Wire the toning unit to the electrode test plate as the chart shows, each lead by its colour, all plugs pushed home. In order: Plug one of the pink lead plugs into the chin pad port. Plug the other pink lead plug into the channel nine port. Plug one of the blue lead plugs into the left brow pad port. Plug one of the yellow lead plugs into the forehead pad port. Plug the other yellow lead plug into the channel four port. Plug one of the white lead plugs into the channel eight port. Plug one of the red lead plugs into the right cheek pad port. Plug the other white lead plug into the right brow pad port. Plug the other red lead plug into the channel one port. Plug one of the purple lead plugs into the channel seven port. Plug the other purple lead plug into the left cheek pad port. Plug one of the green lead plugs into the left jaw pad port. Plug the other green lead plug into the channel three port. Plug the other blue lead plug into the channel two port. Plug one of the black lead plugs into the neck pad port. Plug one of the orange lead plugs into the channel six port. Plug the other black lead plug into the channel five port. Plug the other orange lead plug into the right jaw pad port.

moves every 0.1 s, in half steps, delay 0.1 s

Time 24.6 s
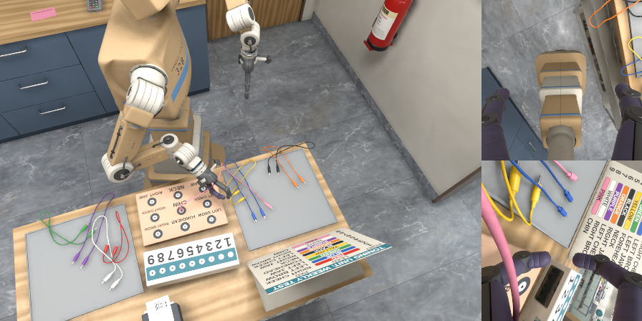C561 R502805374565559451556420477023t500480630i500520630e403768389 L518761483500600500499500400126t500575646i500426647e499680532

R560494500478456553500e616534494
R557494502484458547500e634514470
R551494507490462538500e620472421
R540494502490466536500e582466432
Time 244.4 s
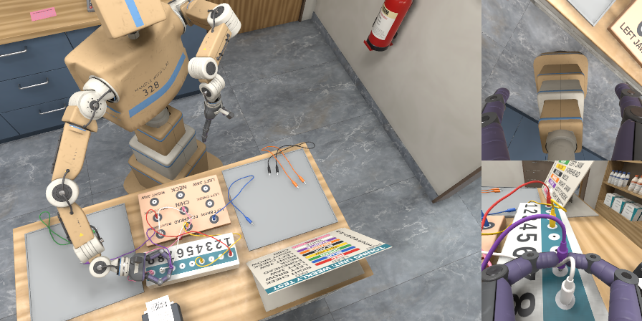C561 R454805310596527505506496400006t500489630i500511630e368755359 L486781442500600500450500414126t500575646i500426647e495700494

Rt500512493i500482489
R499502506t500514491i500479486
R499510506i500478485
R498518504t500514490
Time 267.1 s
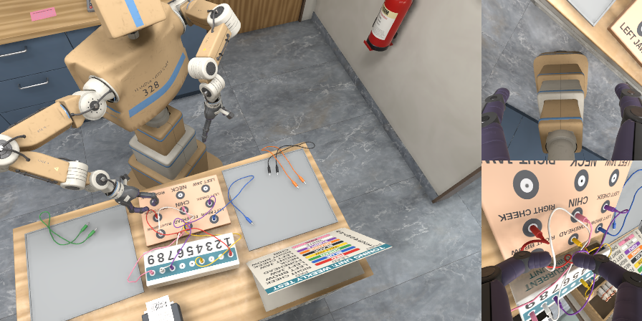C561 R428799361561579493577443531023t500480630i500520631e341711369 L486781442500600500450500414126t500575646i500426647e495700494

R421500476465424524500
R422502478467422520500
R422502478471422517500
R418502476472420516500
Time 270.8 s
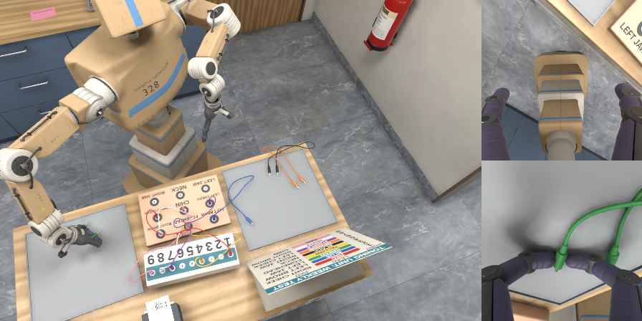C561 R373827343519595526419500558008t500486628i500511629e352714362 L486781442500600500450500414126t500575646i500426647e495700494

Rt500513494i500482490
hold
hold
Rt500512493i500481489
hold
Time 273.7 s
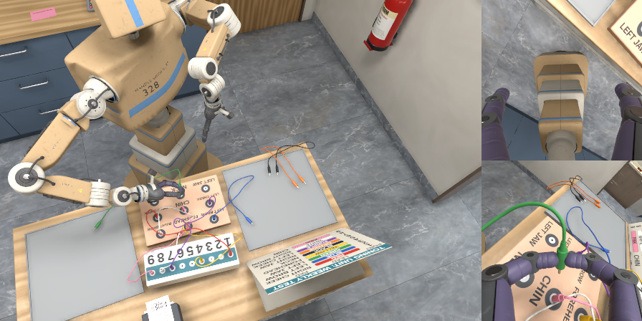C561 R459796382580547537557457430005t500489629i500510630e352733360 L486781442500600500450500414126t500575646i500426647e495700494

R586522545562540492500
R568542536557532491500
R542554527545524491500
R515554512527516494500
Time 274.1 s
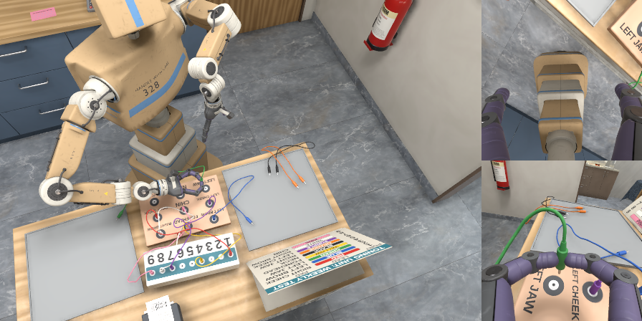C561 R477802391591527531534492406005t500489629i500510630e364752359 L486781442500600500450500414126t500575646i500426647e495700494

R501540504512508497500
R497520502t500512492i500481488
R499504503500502500500t500508495i500486493
R499498503t500506496i500490495
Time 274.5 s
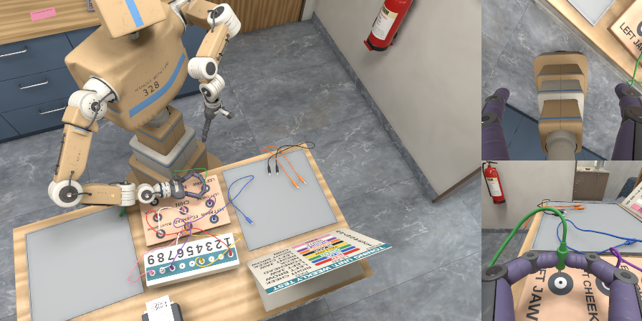C561 R478809392593522529529500404005t500489629i500510630e367761362 L486781442500600500450500414126t500575646i500426647e495700494

hold
R498500501499500498500
R498508501495500496500
R499516503493500493500
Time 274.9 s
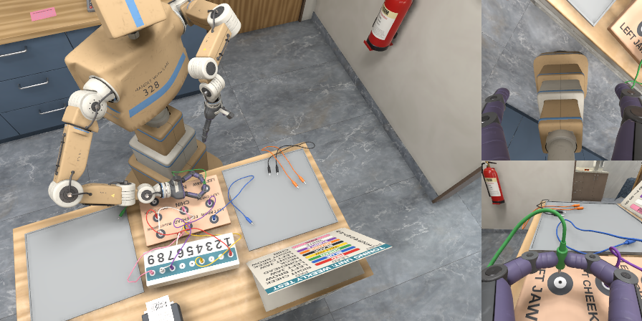C561 R478809391593521528529499404006t500488630i500510630e367761362 L486781442500600500450500414126t500575646i500426647e495700494

R502518503493500493500
R499514503494500494500
R499508503
R499506503
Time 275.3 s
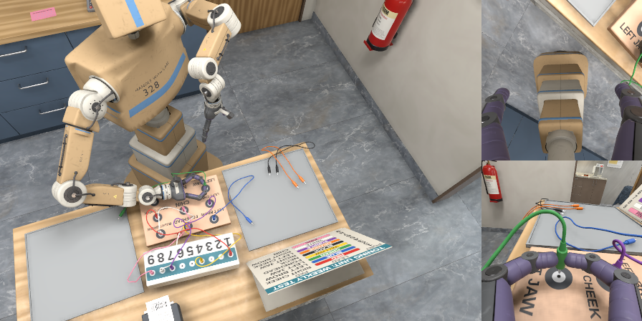C561 R479813391594519527529493405006t500488630i500510630e368765364 L486781442500600500450500414126t500575646i500426647e495700494

R499506503
R499506503
R499506503
R499506503
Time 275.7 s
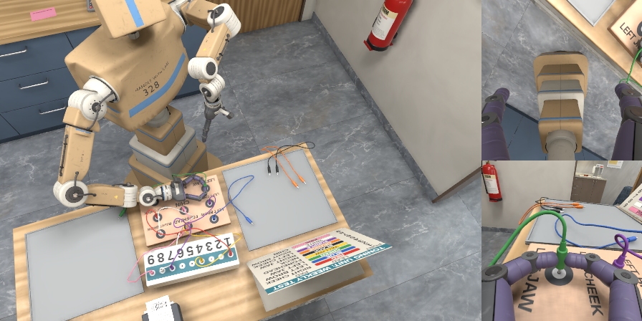C561 R479815391594518527529493405006t500488629i500510630e369766364 L486781442500600500450500414126t500575646i500426647e495700494

Rt500507496
Rt500508495i500487493
Rt500510494i500485491
Rt500511493i500483489
R498504501t500513491i500480487
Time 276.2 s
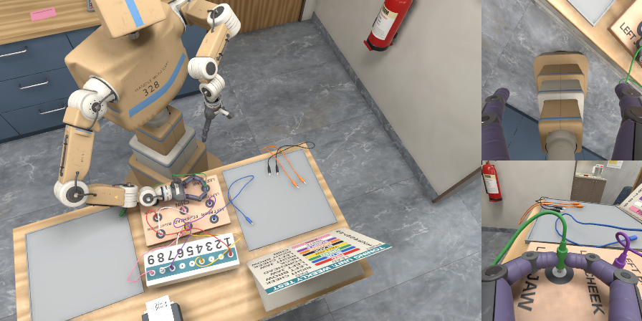C561 R479816391594518527529493404005t500488629i500510630e369767365 L486781442500600500450500414126t500575646i500426647e495700494

R498512501t500514491i500479486
R499520503
R498518501
R497518502
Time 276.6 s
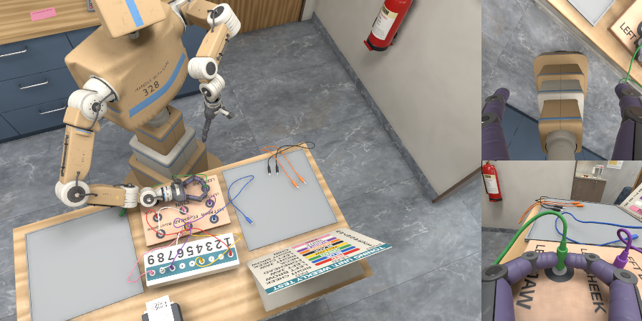C561 R479817392594518527529493405005t500489629i500510630e370768365 L486781442500600500450500414126t500575646i500426647e495700494

hold
R497506502
R497500502
R497494502
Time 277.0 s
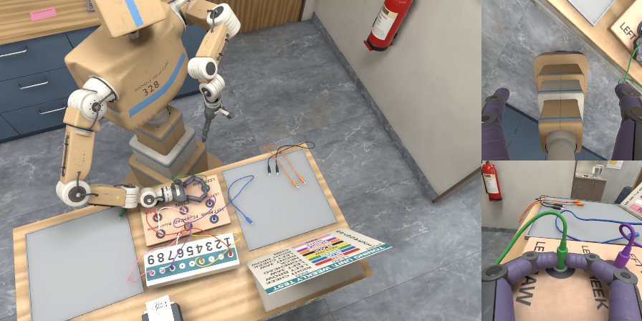C561 R479818392594518527529493404005t500489629i500510630e370769366 L486781442500600500450500414126t500575646i500426647e494700494

hold
hold
R498496501t500511493i500484490
R499498503t500505497i500493496
Rt500499500i500501500
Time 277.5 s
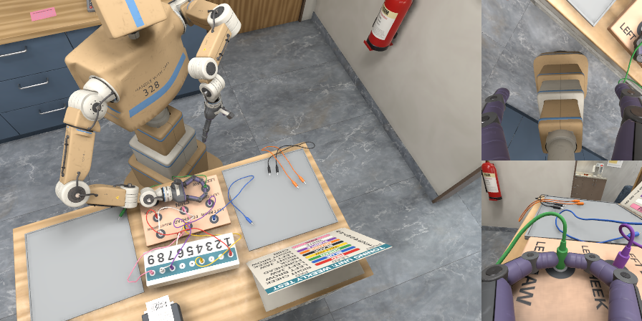C561 R479818391594519527529494405005t500488630i500510630e369768365 L486781442500600500450500414126t500575646i500426647e495700494

Rt500497500i500502500
R501498502t500495500i500504500
Rt500494501i500506500
Rt500495500i500506500
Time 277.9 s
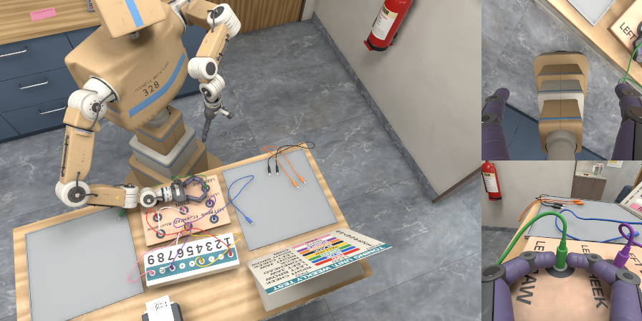C561 R479818391594519527529494404011t500485630i500513630e369768365 L486781442500600500450500414126t500575646i500426647e495700494

Rt500498500
hold
hold
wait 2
R475484495
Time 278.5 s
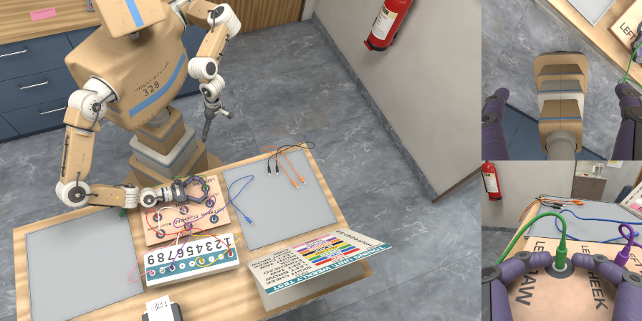C561 R479818391594519527529494404021t500481630i500518630e369768365 L486781442500600500450500414126t500575646i500426647e495700494

R452470489
R438450484
R438428484499500503500
R457402490496500512500
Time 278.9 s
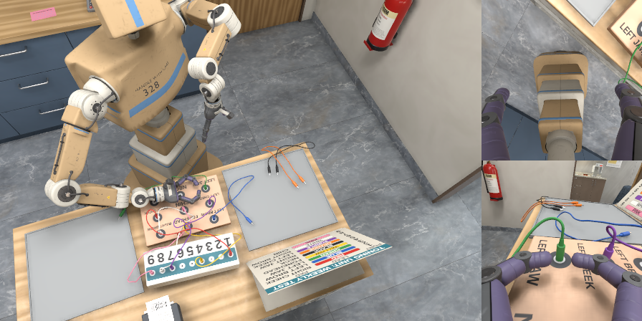C561 R470812389594519527529493404021t500481630i500518630e362761363 L486781442500600500450500414126t500575646i500426647e495700494

R475386495495500521500t500499500i500501500
R458398492494500526500
R428424483494498526500
R404456476494498526500e441378535
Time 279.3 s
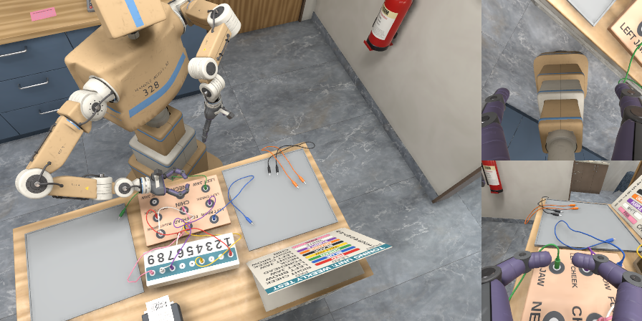C561 R461792386591533525528494404022t500480630i500519630e351736360 L486781442500600500450500414126t500575646i500426647e495700494

R391482470494500526500
R387494468496500527500
R387496468496498527500
R384496468495498528500
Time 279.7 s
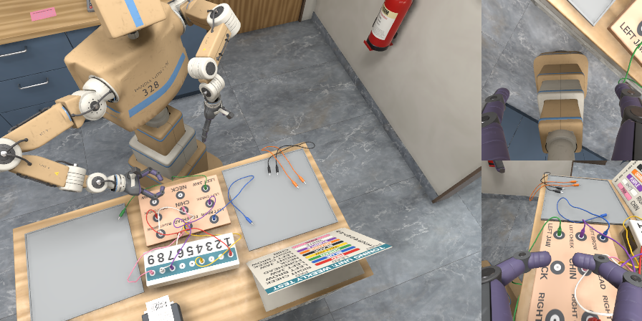C561 R438787380583552523529496404023t500480630i500519630e340710370 L486781442500600500450500414126t500575646i500426647e495700494

R384496468494500526500
R384496468494500526500
R385496466495500528500
R383498466493500529500
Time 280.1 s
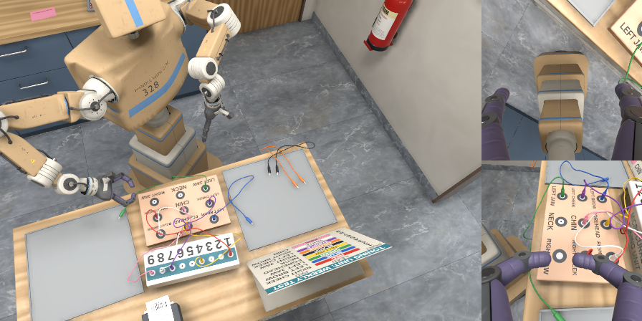C561 R413786372571568520530497405023t500480630i500519630e337692383 L486781442500600500450500414126t500575646i500426647e495700494

R387498468492500527500
R384496468495500528500
R387496468495500528500
R396496471494500526500
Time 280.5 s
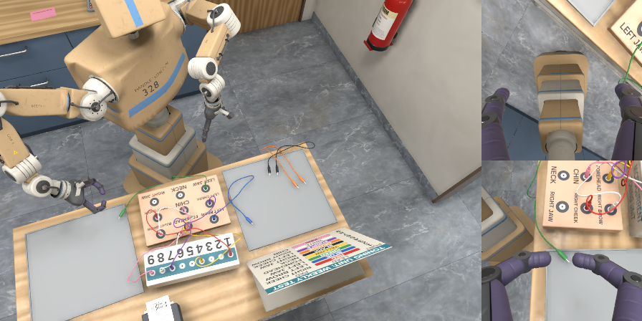C561 R388786365556582516529498404023t500480630i500519630e339682391 L486781442500600500450500414126t500575646i500426647e495700494

R408496475494500523500
R423498479495500518500
R444498485496500512500
R469498494498500508500
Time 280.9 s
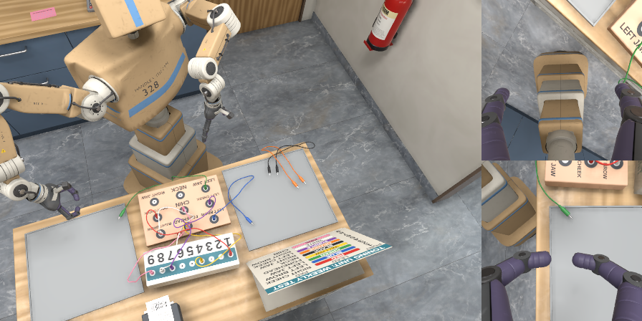C561 R368786359542590512529499404023t500480630i500519630e342679393 L486781442500600500450500414126t500575646i500426647e495700494

R488496501
hold
hold
hold
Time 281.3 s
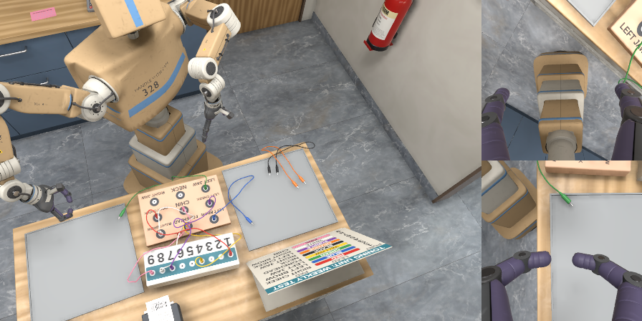C561 R364786358539592512529500404023t500480630i500519630e343678393 L486781442500600500450500414126t500575646i500426647e495700494

hold
R499498503
R501500504
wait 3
B502502498
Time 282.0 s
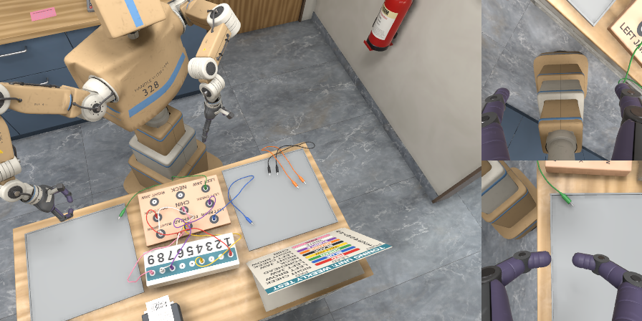C561 R364787358539592512529500404023t500480630i500519630e343678393 L486781442500600500450500414126t500575646i500426647e495700494

B505508495
B511516490
B517524484
B522532479
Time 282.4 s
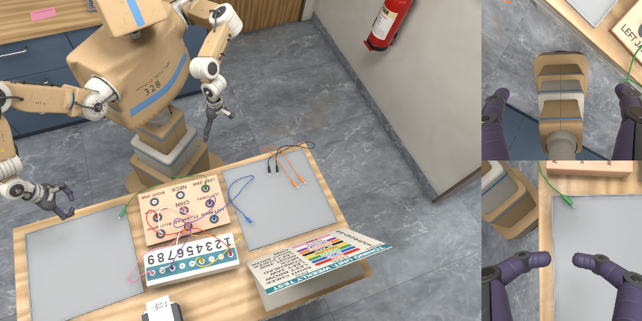C561 R365787360539591511528500404023t500480630i500519630e345678396 L488781442500600500448500414126t500575646i500426647e499700495

B527539476
B531544472
B535549469
B538553466
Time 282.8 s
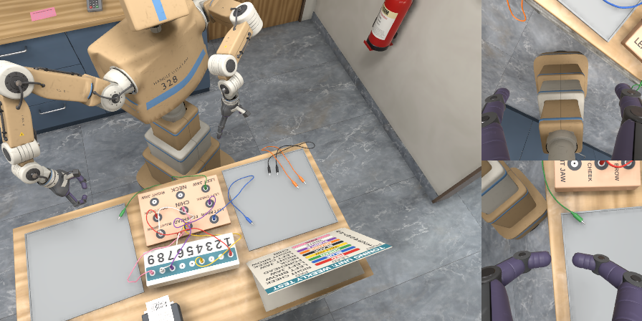C561 R375787373539592508521500402023t500480630i500519630e356678409 L504781445500600500442500418126t500575646i500426647e517700497

B539554466
B540556465
B539554465
B537552467
